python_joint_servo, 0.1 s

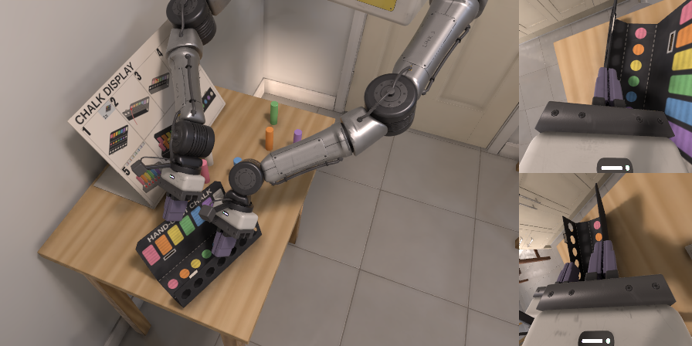R joints 70 14 -89 55 40 -41 -99, 762 -76 117, 71 14 -69, -17 -92 -35, 1. L joints 68 3 -95 44 -151 48 53, 756 50 76, 73 8 -68, -17 -94 -29, 1. Torso joints 350. Base. Camera 1025 329 867, -50 -33 -80, -55 83 0
right.servo_j([1.219, 0.240, -1.545, 0.967, 0.696, -0.712, -1.722])
right.gripper.move(0.001)
left.servo_j([1.191, 0.057, -1.651, 0.773, -2.631, 0.843, 0.933])
left.gripper.move(0.001)
torso.move(0.350)
base.move(0.000, 0.000, 0.000)

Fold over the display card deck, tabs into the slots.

right.servo_j([1.218, 0.238, -1.549, 0.966, 0.695, -0.719, -1.724])
right.gripper.move(0.000)
left.servo_j([1.195, 0.053, -1.665, 0.776, -2.624, 0.847, 0.930])
left.gripper.move(0.014)
torso.move(0.349)
